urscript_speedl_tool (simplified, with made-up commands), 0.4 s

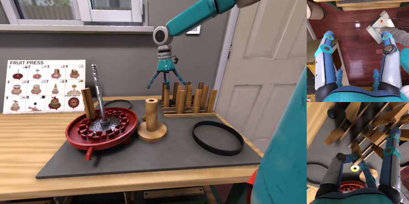R 67 160 545, 12 99 0, 4 -1 -100, 6, tips 0 -10 122, 87 0 116, 0 8 122, -91 0 113. L -441 -105 -68, 0 100 0, 70 0 72, 126, tips 0 73 123, 73 0 123, 0 -73 123, -73 0 123. Base. Head -46 24. Camera 298, 0 41 91, 100 0 0

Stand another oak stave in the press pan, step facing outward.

right: speedl(in_tool([-0.085, 0.034, -0.113, -0.07, -0.02, -0.20]), a=5)
right: rq_move(255)
right: set_thumb([0.000, 0.000, 0.000])
right: set_index([-0.006, 0.000, 0.005])
right: set_middle([0.000, 0.000, 0.000])
right: set_ring([0.016, 0.000, 0.011])
left: speedl(in_tool([0.000, 0.000, 0.000, 0.00, 0.00, 0.00]), a=5)
left: rq_move(0)
left: set_thumb([0.000, 0.000, 0.000])
left: set_index([0.000, 0.000, 0.000])
left: set_middle([0.000, 0.000, 0.000])
left: set_ring([0.000, 0.000, 0.000])
set_base([0.000, 0.000, 0.000])
set_head([0.00, 0.00])
